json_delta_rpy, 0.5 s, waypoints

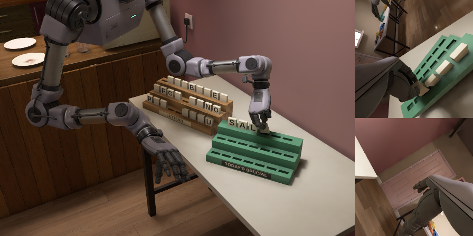R 422 -326 213, 38 -48 -79, 86 -13 49, 96, tips 15 -12 123, 26 105 124, 5 106 125, -16 106 122, -40 102 103. L 554 169 155, 33 17 -93, 6 98 20, 8, tips 15 -36 124, 21 -58 125, 5 -59 125, -12 -43 55, -28 -40 51. Base. Camera 875 -1097 965, -41 75 -52, 89 46 -4

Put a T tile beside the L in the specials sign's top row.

{"right": {"position": {"x": 0.2, "y": -0.1, "z": 0.3}, "rotation": {"roll": 0.4, "pitch": 0.2, "yaw": 0.3}, "thumb": {"thumb_x": 0.0, "thumb_y": 0.1, "thumb_z": 0.0}}, "left": {"position": {"x": -1.8, "y": 1.2, "z": -7.4}, "rotation": {"roll": -4.5, "pitch": 3.5, "yaw": 0.6}, "grip": 0.00, "thumb": {"thumb_x": 1.8, "thumb_y": -9.6, "thumb_z": -2.9}, "index": {"index_x": 0.0, "index_y": 5.8, "index_z": -1.9}, "middle": {"middle_x": 0.0, "middle_y": 3.3, "middle_z": -1.3}, "ring": {"ring_x": 0.1, "ring_y": 0.0, "ring_z": -0.1}, "little": {"little_x": 0.4, "little_y": 0.8, "little_z": 0.0}}, "base": {"forward": 0.3, "left": 0.2, "turn_left": 0.0}}
